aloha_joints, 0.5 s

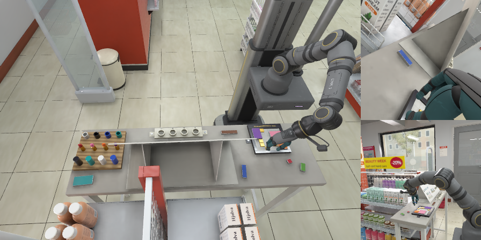R joints -28 34 -50 89 -12 60 83, 502 -173 915, -1 0 -100, -3 -100 0, 13, tips 13 21 104, 13 57 105, 5 36 62. Torso joints 456. Base. Camera 879 -552 1631, -59 2 -81, 3 100 1
[-0.491, 0.595, -0.873, 1.551, -0.215, 1.039, 1.444, 0.17, 0.013, 0.021, 0.104, 0.013, 0.057, 0.105, 0.005, 0.036, 0.062, 0.456, 0.000, 0.000, 0.000]

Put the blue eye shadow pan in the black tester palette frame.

[0.002, 0.972, -0.745, 0.883, -0.023, 1.226, 1.286, 0.19, 0.013, 0.020, 0.104, 0.013, 0.059, 0.105, 0.005, 0.037, 0.063, 0.456, 0.000, 0.000, 0.000]
